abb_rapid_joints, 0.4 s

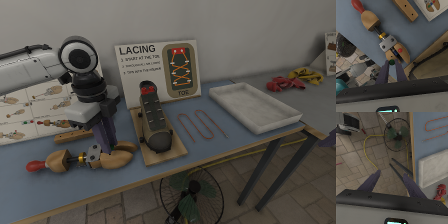R joints 123 80 -98 130 -88 97 -42, 388 -352 145, 32 -10 -94, 95 3 32, 84. L joints 96 45 -83 104 97 -100 -44, 448 201 89, 0 0 -100, 97 -22 0, 21. Torso joints 242. Base. Head 4 36. Camera 157 7 428, 81 6 -58, 8 -100 0
T_ROB_R: MoveAbsJ [122.7,79.8,-97.8,130.0,-88.3,97.5,-42.0], vmax, fine, tool0;
T_ROB_R: g_MoveTo 83.8;
T_ROB_L: MoveAbsJ [96.4,45.0,-83.4,103.6,97.3,-99.5,-43.5], vmax, fine, tool0;
T_ROB_L: g_MoveTo 21.3;
Set_torso [242.3];
Set_base [0.0,0.0,0.0];
Set_head [4.3,35.5];

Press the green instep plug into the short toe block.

T_ROB_L: MoveAbsJ [94.8,46.3,-84.0,103.8,95.7,-98.3,-44.9], vmax, fine, tool0;
T_ROB_L: g_MoveTo 0.4;
